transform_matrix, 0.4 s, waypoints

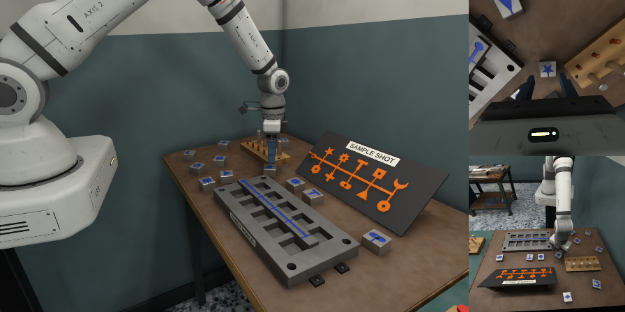R 618 158 67, 0 0 -100, 39 92 0, 50. Base. Camera 352 -567 400, 18 90 -40, 98 -22 -4
matrix: -0.921 0.390 0.002 0.618 0.390 0.921 0.000 0.158 -0.002 0.001 -1.000 0.067; gripper: 0.050
base: 0.000 0.000 0.000

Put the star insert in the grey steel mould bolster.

matrix: -0.919 0.393 0.002 0.613 0.393 0.920 0.000 0.164 -0.002 0.001 -1.000 0.066
